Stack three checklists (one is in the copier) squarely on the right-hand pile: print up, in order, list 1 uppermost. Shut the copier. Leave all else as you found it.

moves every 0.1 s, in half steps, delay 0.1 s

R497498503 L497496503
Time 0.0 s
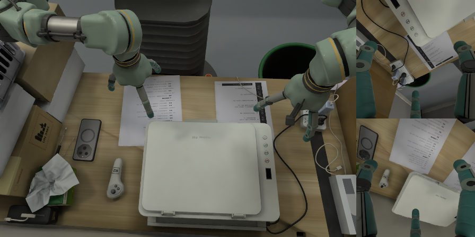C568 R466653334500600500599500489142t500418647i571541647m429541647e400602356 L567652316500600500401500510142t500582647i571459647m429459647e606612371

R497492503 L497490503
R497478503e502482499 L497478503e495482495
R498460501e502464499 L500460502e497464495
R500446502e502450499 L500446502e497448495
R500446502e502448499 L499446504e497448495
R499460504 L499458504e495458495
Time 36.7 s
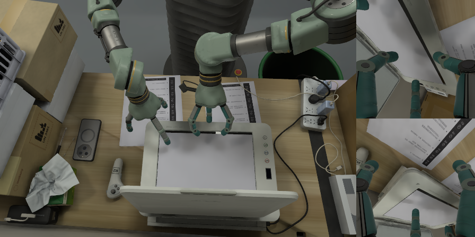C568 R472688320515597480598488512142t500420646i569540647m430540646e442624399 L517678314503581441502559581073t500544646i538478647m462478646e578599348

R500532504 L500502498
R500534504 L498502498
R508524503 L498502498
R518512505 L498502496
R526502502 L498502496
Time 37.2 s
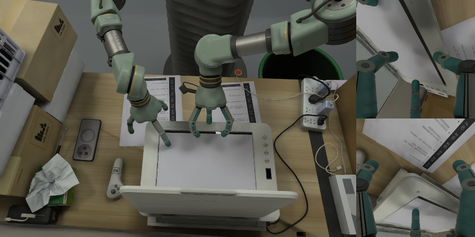C568 R473693320515597481598488512142t500420646i569540647m430540646e444627399 L517679313504581441502559581073t500544646i538478647m462478646e578599348

R528500504 L498502496
R522500505
Rm502500501
R504498504
R500498504m503499501
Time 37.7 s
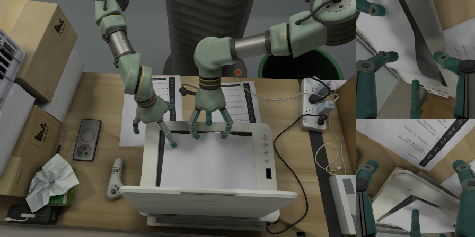C568 R477694320515597480598487512142t500420646i569540647m429540646e446627399 L517680312504581441502559581073t500544646i538478647m462478646e577600348

hold
Rm504499502
hold
Rm504499502
L499496492
Rm504499501 L498498472
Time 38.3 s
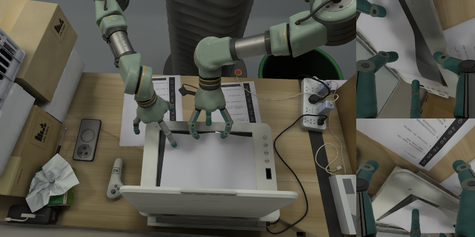C568 R477693320515597480598487512142t500420646i569540647m430540646e446627398 L517680312503581441502559581073t500544646i538478647m462478646e577600348

Rm505499501 L497498454
L496498444
L496498440
Rm505499502 L496498440
R498494506 L497498454t500495500i496502500m504502500
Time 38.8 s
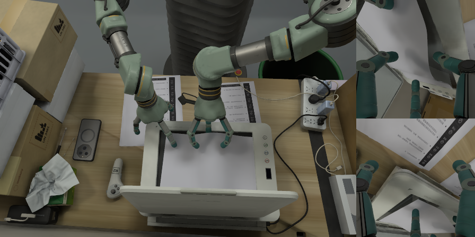C568 R477694319515597480598487512142t500420646i569540647m430540646e446627398 L516680304504581441502559581073t500544646i538478647m462478646e577601348

R498486506 L497498482
R496480506 L499500508t500488500i490506500m510506500
R496474504 L500500526t500488500i490506500m510506500
R494470504m499500500 L500500532t500488500i490506500m510506500
R496468504m497500499 L500500534t500488500i489506500m510506500
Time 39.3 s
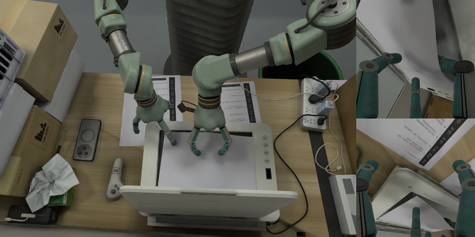C568 R477692320515597480598488512142t500420646i569540647m434540648e445626398 L516681299503581441502559581053t500534647i531482647m470482647e576602347

R496474504 L500500528t500488500i489506500m510506500
R498482504 Lt500488500i489506500m511506500
R498490504 Lt500495500i495503500m506504500
Lt500496500i495503500m505503500
Lt500495500i495503500m505503500
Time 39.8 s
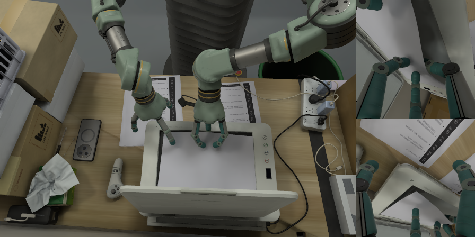C568 R476688320515597480598488512142t500420647i569540647m432540647e445624398 L516681304503581441502559581021t500517647i517490647m483490647e577602347

hold
R484476505502504500500t500506500i496498500m504498500 L498488502t500495500i495503500m505503500
R458440507506514500500 L498472498t500497499i496502498m504502498
R432406507510522499500t500512500i490494500m510494500 L498450496t500497499i496503498m504502498
R418384507512526497500t500505500i498499500m501499500 L496430496t500497499i496503498m504502498
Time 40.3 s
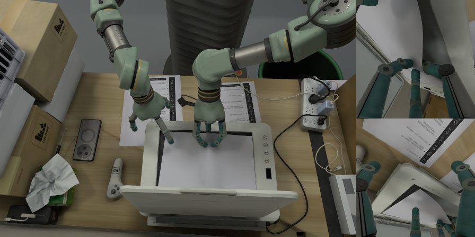C568 R475685320514597481599488510136t500425647i566538647m435538647e444622398 L516680303503581441502559581009t500512647i511493647m489494647e577601348

R412376510512528497500t500500501i499499501m501499501 L494414496i497502499
R410374510514528497500t500497500i499499500m501499500 L494404500
R426394509512524497500t500506499i491495499m509495499 L494414500
R454430507t500510499i492495499m508496499 L496442502
Rt500510499i492496499m507496499
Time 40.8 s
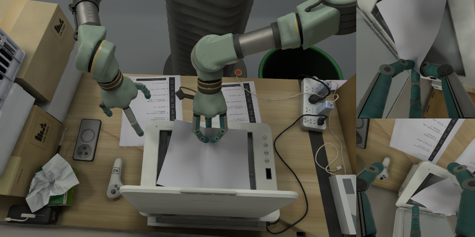C568 R458662321513598487599486491123t500430647i560535647m441534647e440606399 L515665302503581441502559581004t500509646i509495646m491495646e578591349

Rt500500501i499500500m501500500
Rt500496500i498499500m502499500
Rt500499500i498499500 L500496502
Rt500504500
Rt500504500i497498500m503498500
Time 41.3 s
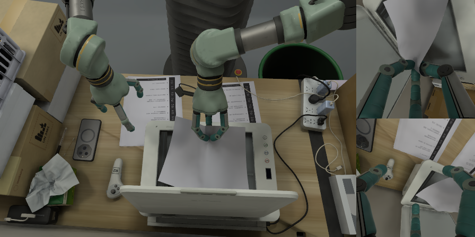C568 R455659321513598488598485488110t500435647i553531647m447531647e441604399 L515662302503581441502559581004t500509646i509495646m491495646e578589349

R499498508t500503500i497498500m504498500
R499498510t500501500i498499500m502499500
Rt500501500i501500500m499500500
Ri502501500m498501500
hold
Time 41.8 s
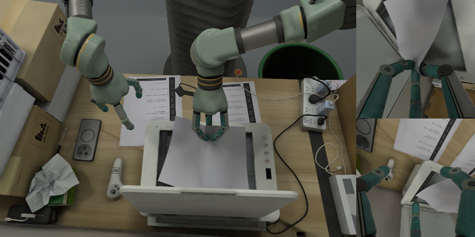C568 R455659321513598488598486488102t500439647i550529647m450529647e440604399 L515662302503581441502559581004t500509646i509495646m491495646e578589349

hold
R465480522502502500500t500506500i496497500m504498500 L493476511510488501500
R430464539504502500500t500510500i492495500m508495500 L487454519520476503500
R397450553506504500500t500512500i490494500m510494500 L478434526528466504500
R386446560508504499500i489494500m510494500 L474428532530464504500
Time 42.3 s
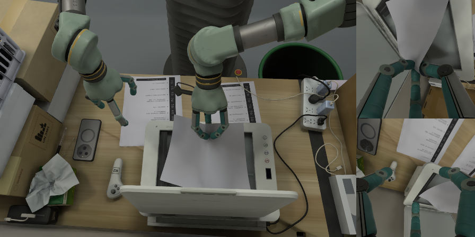C568 R450656324513599489598486487092t500446647i547527647m453527647e437602401 L514658303507584446496554584004t500509646i509495646m491495646e577588350

R384444562510504499500t500505500i489494500m510494500 L470430534532462506500
R392448559510504499500t500503500i496498500m504498500 L470436534533462508500
R423460543t500504500i496498500m504498500 L464442534533462510500
Rt500505500i497499500m503498500 L460450537531462510500
R487490513t500505500 L450456539531462512500
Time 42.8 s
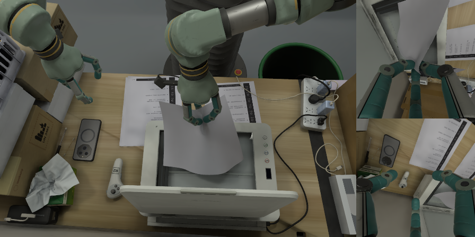C568 R429646334513599494598486484071t500455647i537521647m463522647e425595408 L508646310514594469471534590004t500509646i509495646m491495646e568581352

Rt500501500i499499500m502499500 L443464542529462514500
Rt500502499i497498499m504498499 L437470542529462516500
Rt500501500i500499500m501500500 L433476545529462516500
Rt500503500i497498500m503498500 L431480547527462518500
Rt500501500i501500500m499501500 L429486549527462518500
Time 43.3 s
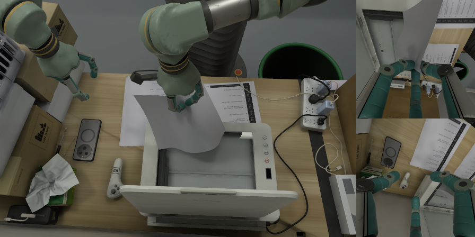C568 R428646335513599495598486484064t500459646i534520646m466520646e424595409 L496640318509599492446512583004t500509646i509495646m491495646e556580354

Rt500501500 L427492551525462520500
L425496551524462522500
L423502553522462525500
L421508555522462525500
L421512555520462527500
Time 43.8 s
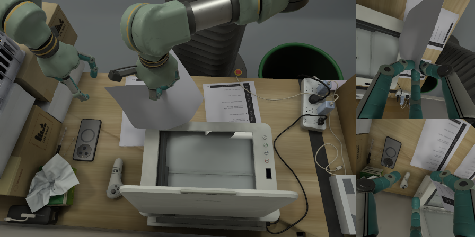C568 R428646335513599495598486483064t500460646i535520646m466520646e424595409 L481639329495599509426490567004t500509646i509495646m491495646e548584355

L421516555520462527500
L423522553518462529500e493566488
L425526551516462529500
L429534549514462531500
L433538547512462531500
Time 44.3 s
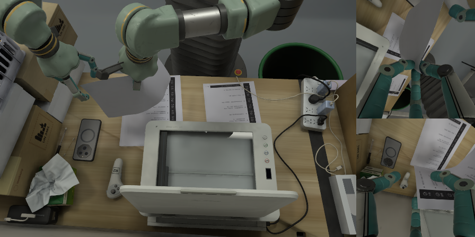C568 R428646335513599495598486484064t500460646i535520646m466520646e424595409 L464644339474595518416468543004t500509646i509495646m491495646e546594353

L435544546512462533500
L437548546510462533500
L441554542510462533500
L446560538508462534500
L454572533506462534500
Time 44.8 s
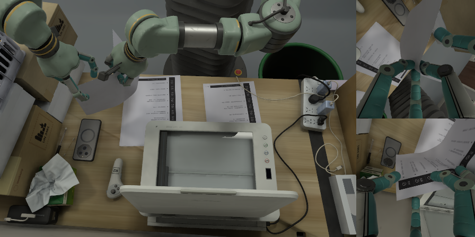C568 R428646335513599495598486484064t500460646i535520646m466520646e424595409 L450653347450585514417448518004t500509646i509495646m491495646e549610351

L462582527504462534500
L475594522502462532500
L487598515502464532500
L505596510502472526500
L520590507501480520500
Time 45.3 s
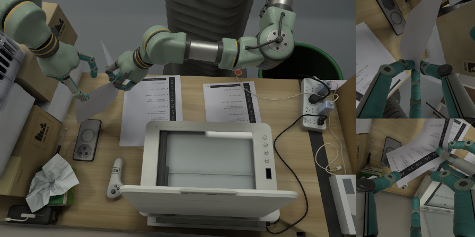C568 R428646335513599495598486484064t500460646i535520646m466520646e425595409 L443670351431572501428431497004t500509646i509495646m491495646e554631352

L540582501499488512500
L554578498
L564572498
L568568499
L568566501
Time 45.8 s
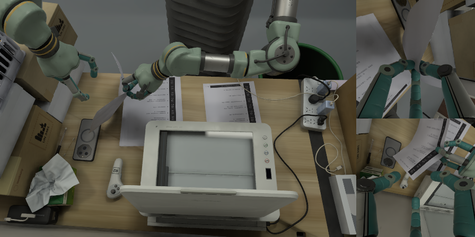C568 R428646335513599495598486484064t500460646i535520646m466520646e425595409 L452687351426567496433426492004t500509646i509495646m491495646e564647356

L568566503
L564566504
L556562504
L540544503
L522524505
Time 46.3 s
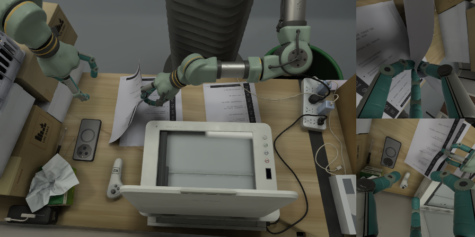C568 R428646335513599495598486483064t500460646i535520646m466520646e425595409 L464700351426567496433426492003t500509646i509495646m491495646e577654359

hold
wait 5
R504498504
hold
hold
hold
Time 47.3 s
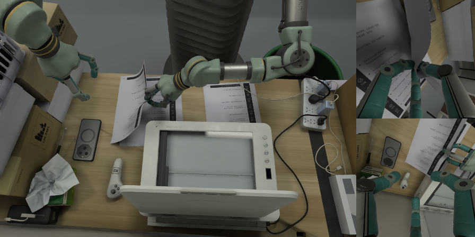C568 R428646335513599495598486483064t500460646i535520646m466520646e425595409 L466702351426567496433426492003t500509646i509495646m491495646e579656360

L523508509500494500500
L543520517500488500500
L564530522500484500500
L569530519500486500500
L573530511
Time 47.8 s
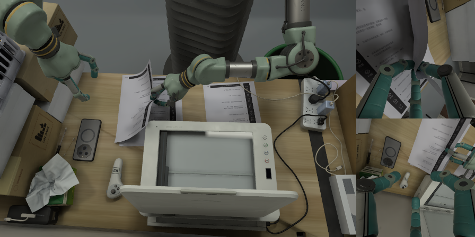C568 R428646335513599495598486484064t500460646i535520646m466520646e425595409 L472705353426567492434426488003t500509646i509495646m491495646e584659362

L569530505i498501499
L558538502500498500500
L546544501
L534552502
L524550502
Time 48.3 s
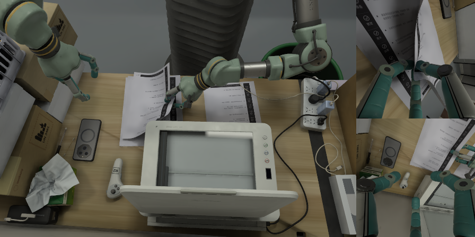C568 R428646335513599495598486483064t500460646i535520646m466520646e425595408 L484713353427567489434426486003t500509646i509495646m491495646e596662367

L516536503
hold
hold
hold
hold
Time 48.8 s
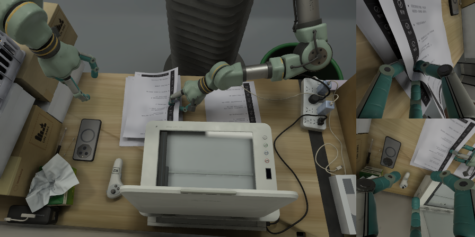C568 R428646335513599495598486483064t500460646i535520646m466520646e425595408 L487719353427567490434426486004t500509646i509495646m491495646e598665370

hold
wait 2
L504498506
L509500507
L513502509
L513502509
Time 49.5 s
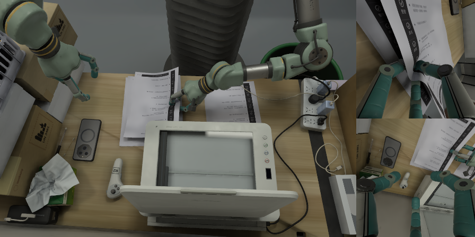C568 R428646335513599495598486483064t500460646i535520646m466520646e425595408 L487719353427567489434426486004t500509646i509495646m491495646e598665370

L507498508t500501500i500500499m500499500
L500494506t500504500i502499500m498498500
L496492502t500513501i511494501m490494501
L498490502t500506501i505497501m495498501
L516488503t500511501i510494501m490495501
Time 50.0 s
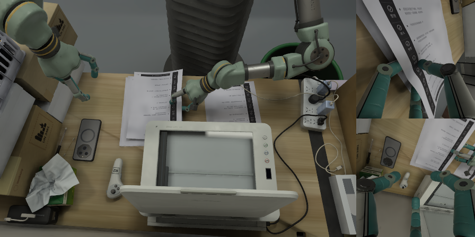C568 R428646335513599495598486483064t500460646i535520646m466520646e425595408 L488719354427567489434426486016t500517647i513492646m487492646e600665370

L538482505500504500500t500503500i503498500m496498500
L555472510500510500500t500511500i510494500m490494500
L561462516500520500500t500502500i502499500m497498500
L560452524502526498500t500509500i509495500m492495500
L554448530504526494500t500503500i503498500m497498500
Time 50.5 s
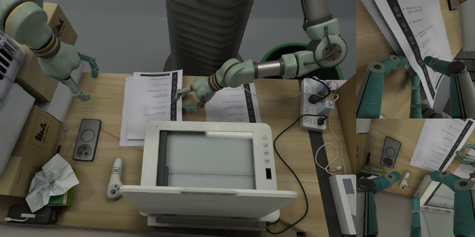C568 R428646335513599495598486484064t500460646i535520646m466520646e425595408 L496715356426567494434426490035t500526647i522487647m478487647e606661370

L546456535507514486500t500511500i510494500m490494500
L541468537511498477500t500502500i502499500m498499500
L535480540514484469500t500509500i508495500m492495500e497474484
L531488540514476465500t500502500i503499500m498499500
L529490538514470463500t500510500i509495500m491495500
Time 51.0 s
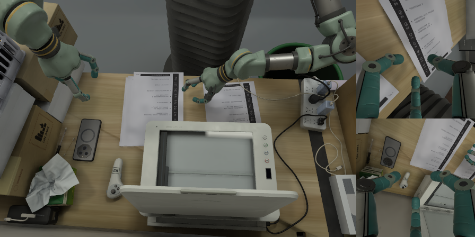C568 R428646334513599495598486483064t500460646i535520646m466520646e425595408 L505708362435576501425435488055t500536647i530482647m470482647e613651366

L528492536514468463500t500502500i502499500m498499500
L528492534514468463500t500509500i508495500m492495500
L530492536514468463500t500502500i502498500m497498500
L530492536514468463500t500508500i507496500m493496500
R502504506500498498500i499500500m500499500 L530492536514468463500t500502500i502499500m497499500
